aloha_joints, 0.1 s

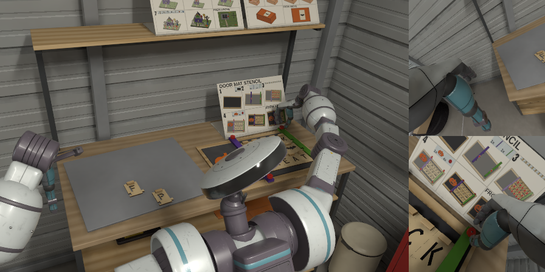R joints 124 56 -72 33 98 -68 -38, 886 -763 62, -1 0 -100, 98 18 -1, 32, tips 22 32 153, 30 84 154, 6 84 154. L joints 26 85 62 130 90 -110 46, 455 476 303, 0 1 -100, -97 -26 0, 119, tips 21 14 152, 30 -130 154, 6 -130 154. Torso joints 286. Base. Camera -449 439 1021, 75 -40 -53, -44 -90 6
[0.461, 1.479, 1.076, 2.268, 1.565, -1.920, 0.804, 1.00, 0.021, 0.014, 0.152, 0.030, -0.130, 0.154, 0.006, -0.130, 0.154, 2.164, 0.982, -1.264, 0.573, 1.703, -1.184, -0.664, 0.27, 0.022, 0.032, 0.153, 0.030, 0.084, 0.154, 0.006, 0.084, 0.154, 0.286, 0.000, 0.000, 0.000]

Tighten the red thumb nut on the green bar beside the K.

[0.461, 1.479, 1.076, 2.268, 1.565, -1.920, 0.804, 1.00, 0.021, 0.014, 0.152, 0.030, -0.130, 0.154, 0.006, -0.130, 0.154, 2.150, 1.007, -1.267, 0.628, 1.695, -1.165, -0.616, 0.26, 0.022, 0.033, 0.153, 0.030, 0.084, 0.155, 0.006, 0.084, 0.155, 0.286, 0.000, 0.000, 0.000]
